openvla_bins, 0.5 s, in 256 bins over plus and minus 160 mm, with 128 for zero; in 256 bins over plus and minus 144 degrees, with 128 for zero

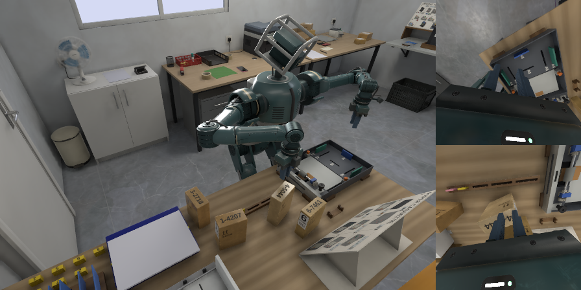R 270 121 970, 2 79 61, 80 -38 47, 17. L 703 -111 1246, 2 79 61, -20 60 -78, 35. Base. Camera 1673, -2 -79 -61

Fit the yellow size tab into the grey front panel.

69 151 127 128 103 109 39 128 128 128 128 128 128 81 128 128 128
